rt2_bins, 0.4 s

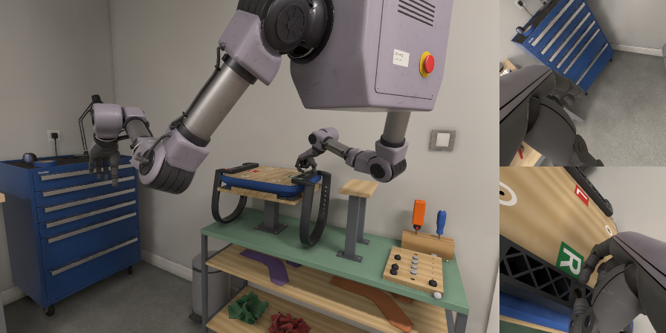R 556 -406 1014, 11 -22 -97, 98 18 7, 9, tips 15 29 109, 22 62 110, 5 43 73, -11 40 65, -27 38 59. L 592 425 1066, 0 0 -100, -100 0 0, 96, tips 15 12 123, 26 -105 124, 5 -106 125, -16 -106 122, -40 -102 103. Base. Camera -360 530 1263, 82 -55 -17, -55 -83 2

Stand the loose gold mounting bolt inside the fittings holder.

0 128 128 140 128 128 128 234 128 128 128 128 128 128 128 128 128 128 128 128 128 128 128 128 128 128 128 128 128 0 128 128 128 128 128 128 128 128 128 128 128 128 128 128 128 128 128 128
